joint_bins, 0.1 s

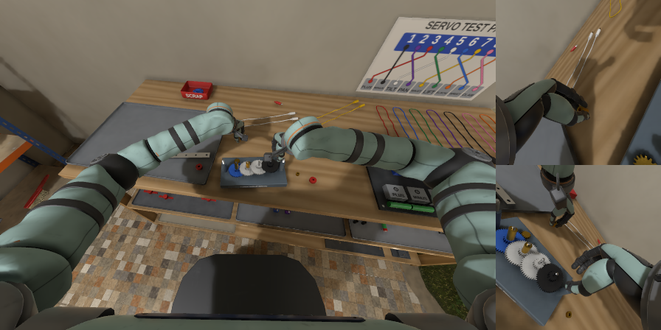R joints 67 49 -61 122 71 -104 108, 475 -90 120, 1 0 -100, 99 13 1, 24, tips 12 21 105, 20 57 105, 5 58 105. L joints 64 30 -54 81 59 -77 64, 604 46 54, 0 0 -100, -95 31 0, 6, tips 13 -30 105, 20 -47 106, 5 -49 106. Torso joints 235. Base. Head 1 48. Camera 142 3 548, 56 1 -83, 1 -100 0

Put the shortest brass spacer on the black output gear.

118 145 136 130 129 155 90 84 128 128 128 128 128 128 128 128 128 128 126 128 143 130 105 155 0 127 126 127 128 128 128 128 128 128 128 128 128 128 128 128
